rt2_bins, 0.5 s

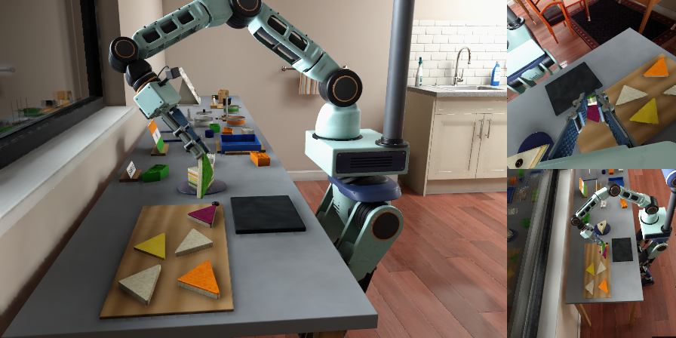R 451 216 1035, -59 25 -77, 39 92 -1, 19. Base. Camera 477 1252 1270, -15 -95 -27, -99 15 0

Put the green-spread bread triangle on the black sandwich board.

0 96 120 134 129 133 202 219 128 128 128
